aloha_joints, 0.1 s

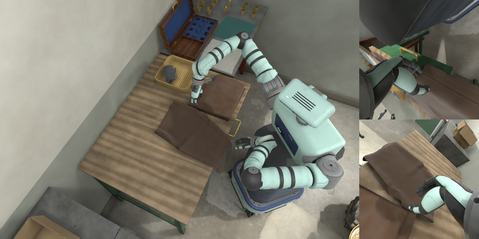R joints -15 104 29 112 134 -77 10, 410 -391 952, -25 -7 -97, 79 56 -24, 32, tips 13 17 104, 18 62 105, 3 62 105. L joints 111 13 -104 133 49 -81 28, 293 -105 829, 83 -23 -51, 52 65 56, 36, tips 13 -15 105, 18 -63 105, 4 -64 105. Torso joints 176. Base. Camera 720 371 2148, -12 -49 -86, -94 32 -5
[1.929, 0.225, -1.818, 2.316, 0.855, -1.411, 0.493, 0.44, 0.013, -0.015, 0.105, 0.018, -0.063, 0.105, 0.004, -0.064, 0.105, -0.262, 1.809, 0.511, 1.954, 2.342, -1.336, 0.171, 0.40, 0.013, 0.017, 0.104, 0.018, 0.062, 0.105, 0.003, 0.062, 0.105, 0.176, 0.000, 0.000, 0.000]

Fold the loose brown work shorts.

[1.875, 0.264, -1.789, 2.330, 0.834, -1.412, 0.571, 0.44, 0.013, -0.015, 0.105, 0.018, -0.064, 0.105, 0.004, -0.064, 0.105, -0.262, 1.809, 0.511, 1.954, 2.341, -1.336, 0.172, 0.40, 0.013, 0.017, 0.104, 0.018, 0.062, 0.105, 0.003, 0.062, 0.105, 0.176, 0.000, 0.000, 0.000]
